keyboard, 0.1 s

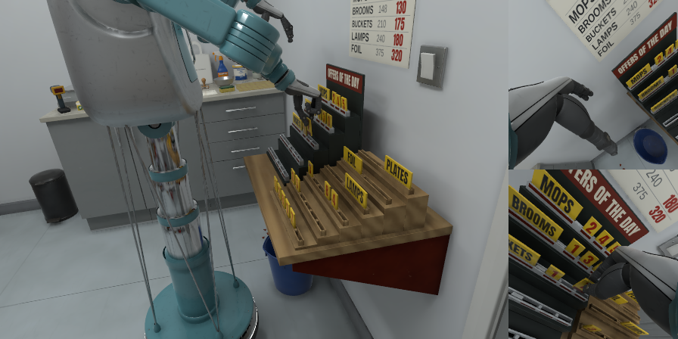R 142 299 955, 8 100 0, 100 -8 6, 0, tips 15 36 125, 17 51 125, 7 44 65. L 67 81 1263, 0 100 0, -99 0 -16, 96, tips 15 12 123, 21 -106 124, 4 -106 125. Base. Camera 479, -4 42 91, 100 9 0

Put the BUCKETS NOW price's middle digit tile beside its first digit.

R> d1 f4 w3
